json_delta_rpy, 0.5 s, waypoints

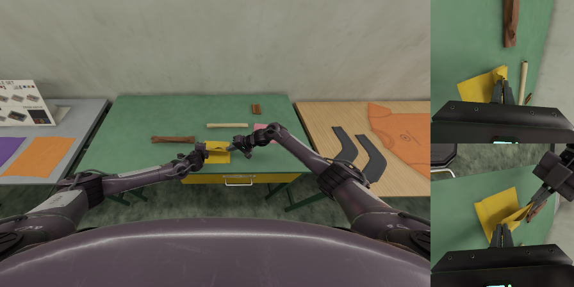R 556 -77 944, 14 69 -71, 14 69 71, 2. L 559 65 945, 74 -12 -66, 65 -11 75, 3. Base. Head 0 56. Camera 128 -1 1642, 55 0 -83, 0 -100 0

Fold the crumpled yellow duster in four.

{"right": {"position": {"x": -20.5, "y": -0.8, "z": -16.5}, "rotation": {"roll": -2.2, "pitch": 0.1, "yaw": 1.7}, "grip": 0.00}, "left": {"position": {"x": -20.3, "y": 0.2, "z": -16.3}, "rotation": {"roll": 0.6, "pitch": 3.4, "yaw": 0.0}, "grip": 0.01}, "base": {"forward": 0.0, "left": 0.1, "turn_left": 0.0}}
